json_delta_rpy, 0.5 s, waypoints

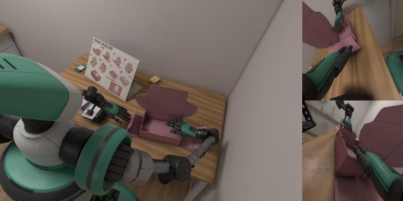R 434 -369 11, -4 43 -90, 25 88 41, 30, tips 56 104 74, 27 144 97, 4 153 102, -17 145 97, -40 123 85. L 357 17 56, -1 6 -100, -33 94 6, 27, tips 55 -104 74, 27 -143 97, 4 -149 107, -17 -145 97, -40 -123 85. Base. Camera -160 -376 937, 64 20 -74, 37 -93 6

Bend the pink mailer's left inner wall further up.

{"right": {"position": {"x": -3.2, "y": 0.0, "z": -12.3}, "rotation": {"roll": 0.2, "pitch": 1.4, "yaw": 0.0}, "thumb": {"thumb_x": -1.6, "thumb_y": 0.2, "thumb_z": 0.0}, "index": {"index_x": 0.0, "index_y": -0.1, "index_z": 0.1}, "middle": {"middle_x": 0.0, "middle_y": -0.2, "middle_z": 0.6}, "ring": {"ring_x": 0.1, "ring_y": 0.5, "ring_z": 0.0}, "little": {"little_x": -0.5, "little_y": -1.4, "little_z": 1.7}}, "left": {"position": {"x": 13.8, "y": -42.7, "z": 0.1}, "rotation": {"roll": 0.2, "pitch": 0.1, "yaw": -3.5}, "grip": 0.32, "thumb": {"thumb_x": -0.6, "thumb_y": -0.3, "thumb_z": 0.1}, "index": {"index_x": -0.2, "index_y": 0.4, "index_z": -0.2}, "middle": {"middle_x": -0.1, "middle_y": -8.8, "middle_z": -9.9}, "ring": {"ring_x": 0.1, "ring_y": 0.6, "ring_z": 0.9}, "little": {"little_x": -0.2, "little_y": -0.7, "little_z": -0.7}}, "base": {"forward": -0.1, "left": -0.1, "turn_left": 0.0}}
